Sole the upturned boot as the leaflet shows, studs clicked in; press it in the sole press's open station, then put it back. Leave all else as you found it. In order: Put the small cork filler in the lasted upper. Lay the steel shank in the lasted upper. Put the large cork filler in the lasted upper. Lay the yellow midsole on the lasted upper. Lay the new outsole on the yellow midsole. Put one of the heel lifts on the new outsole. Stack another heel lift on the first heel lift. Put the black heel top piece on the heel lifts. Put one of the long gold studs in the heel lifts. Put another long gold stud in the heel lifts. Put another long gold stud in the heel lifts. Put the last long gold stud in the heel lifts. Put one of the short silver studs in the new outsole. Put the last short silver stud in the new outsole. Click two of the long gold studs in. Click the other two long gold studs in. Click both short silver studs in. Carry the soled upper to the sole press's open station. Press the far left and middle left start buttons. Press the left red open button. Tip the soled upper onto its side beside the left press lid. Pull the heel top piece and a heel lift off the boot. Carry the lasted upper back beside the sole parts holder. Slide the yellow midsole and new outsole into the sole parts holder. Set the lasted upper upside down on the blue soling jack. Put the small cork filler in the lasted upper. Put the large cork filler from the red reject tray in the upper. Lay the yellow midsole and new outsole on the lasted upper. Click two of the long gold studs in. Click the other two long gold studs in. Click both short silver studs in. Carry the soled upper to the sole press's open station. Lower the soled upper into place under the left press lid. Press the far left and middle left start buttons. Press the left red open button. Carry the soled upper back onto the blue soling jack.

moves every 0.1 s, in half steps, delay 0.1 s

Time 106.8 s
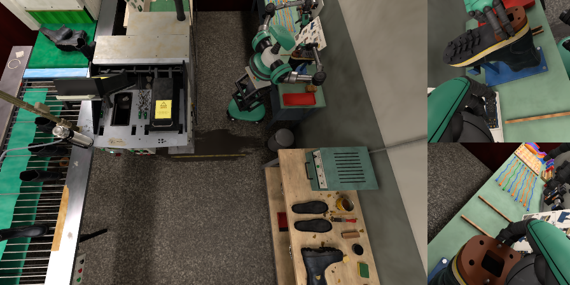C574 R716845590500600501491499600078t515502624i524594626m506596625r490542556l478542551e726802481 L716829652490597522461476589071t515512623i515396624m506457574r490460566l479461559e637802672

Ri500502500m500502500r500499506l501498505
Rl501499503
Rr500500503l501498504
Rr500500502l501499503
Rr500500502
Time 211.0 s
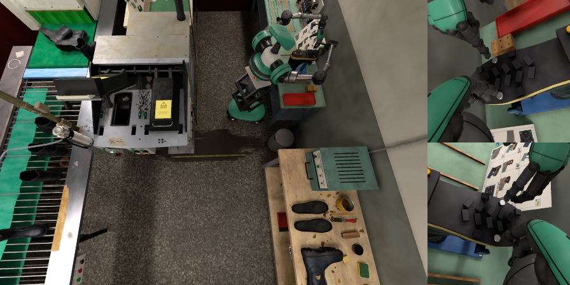C574 R755835570494597477527524593071t516488623i515605624m506544575r490540566l478539559e724798480 L752835615491597523462476589096t515512623i521394624m504394625r487394622l472398604e672800647

Rt551581467i509535476m498587541r494552553l491525542
Rt513588453i509529477m499604508r493597529l482568534
Rt486565461i505515486m501576480r494594495l482581504
Rt483531481i502503497m501522487r499546485l488551490
Rt490508497i499498502m500501498r500511492
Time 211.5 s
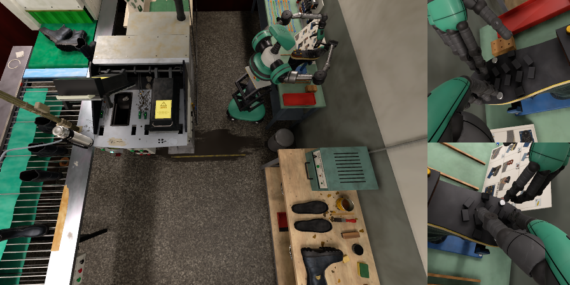C574 R755835570494597477527524593035t572592579i526640601m504645611r483627613l463599602e724798480 L752835615491597523462476589096t515512623i521394624m504394625r487393622l472398604e672800647

Rt497491508i493474520m499477514r501490507l498501500
Rt491478514i490441528m500427511r502453515l502480511
Rt480465511i493420520m501407481r505413493l512439505
Rt468458500i498437506m502426454r506418456l517426476
Rt471465494i501467498m501468459r506454448l513448457
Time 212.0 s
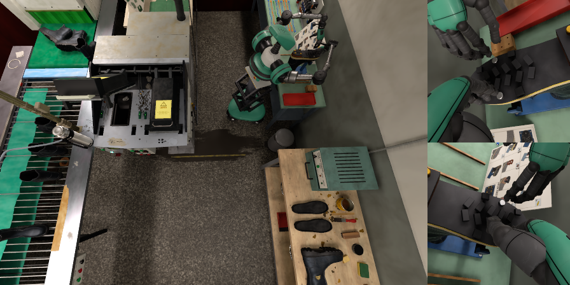C574 R755835570494597477527524593000t547574589i516572629m505560608r486566612l468573603e724798480 L752835615491597523462476589096t515512623i521394624m504394625r487393622l472398603e672800647

Rt481480494i500491498m501493482l508482467
Rt492491497i500496499m501498493
Rt495497496i500496499m501500495r500500497l501500495
Rt498498497i500496499
Ri500497499
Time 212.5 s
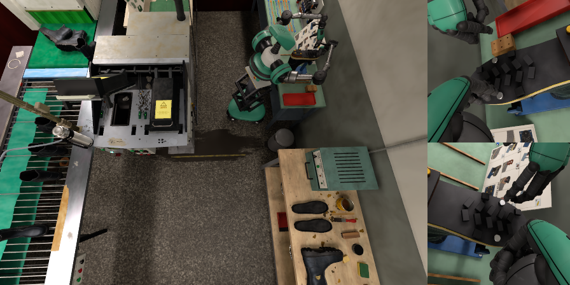C574 R755835570494597477527524593000t523546583i517551626m506543576r490540567l478538563e724798480 L752835615491597523462476589096t515512623i521394624m504394625r487393622l472398603e672800647

Rt499499499
hold
hold
R491488494501502503500
R479470487502504507500
R456468474504508517500
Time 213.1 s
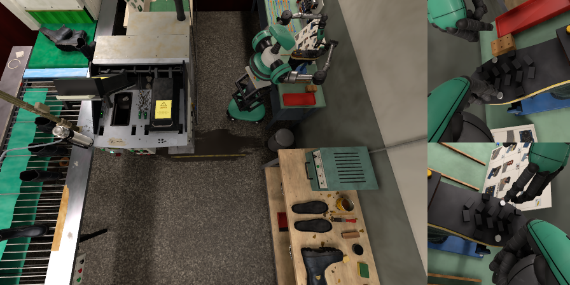C574 R754834569492597477528524593000t521544581i517548625m507544574r490540566l478538560e724798480 L752836616491597523462476589096t515512623i521394624m504394625r487393622l472397603e672800647

R433486458505510526500
R419504444504514534500 L499486497
R418508435503514536500e470524430 L499464497
R425512429502512538500 L499448497
R431518423500510539500 L498444499
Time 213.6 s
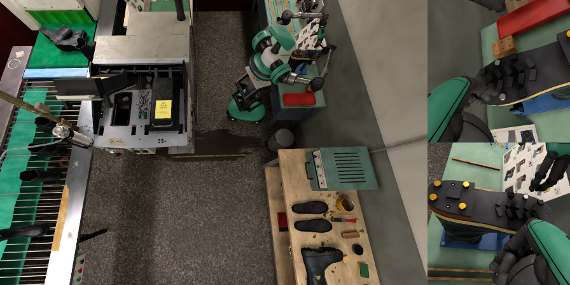C574 R736832557467593483531528591000t521544581i517548625m507544574r490540566l478538560e719801467 L752831615491597523462476589096t515512623i521394624m504394625r487393622l472397603e672799646

R439528420497510540500 L495444496499502497500e498474484
R443538417495510539500 L491452490498504495500e491476494
R447546417493508538500 L485466483497508490500e480482512
R450552415493506540500 L481484477497510486500l500499499e476492527
R452558416491506539500 L479494477495512485500
